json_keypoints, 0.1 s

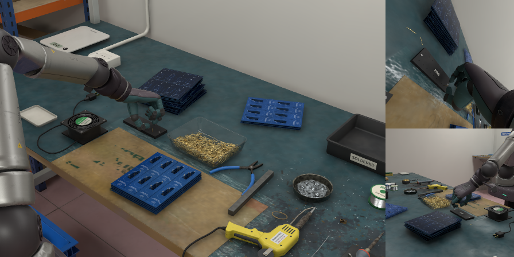R 614 203 24, 3 -44 -90, 100 -1 4, 4, tips 18 34 106, 18 61 108, 6 44 74, -10 41 66, -21 40 59. Base. Camera -263 -746 821, 63 57 -53, 67 -74 -1
{"arm": {"points": [610.5, 255.5, 132.2, 602.1, 203.0, 24.0, 625.6, 202.6, 24.9], "thumb": [17.5, 33.6, 106.4], "index": [18.1, 60.7, 107.6], "middle": [6.2, 43.5, 74.0], "ring": [-9.5, 40.5, 65.9], "little": [-21.4, 39.5, 59.3]}, "base": [0.0, 0.0, 0.000]}

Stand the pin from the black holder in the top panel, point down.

{"arm": {"points": [611.7, 244.8, 135.2, 601.5, 204.1, 22.1, 624.9, 200.8, 23.7], "thumb": [17.1, 33.6, 106.9], "index": [18.0, 60.7, 107.6], "middle": [6.0, 43.5, 74.0], "ring": [-9.6, 40.8, 65.6], "little": [-21.2, 39.6, 58.8]}, "base": [0.0, 0.1, 0.000]}
